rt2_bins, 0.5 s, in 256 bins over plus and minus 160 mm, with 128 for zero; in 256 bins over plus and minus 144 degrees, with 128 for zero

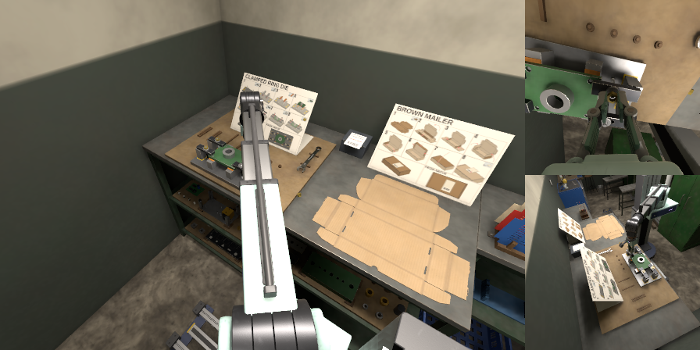R 505 -554 133, 0 0 -100, -97 -25 0, 16. Base. Camera 1 102 792, 41 -59 -70, -83 -56 0

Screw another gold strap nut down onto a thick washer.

0 128 128 127 128 128 112 228 128 128 128
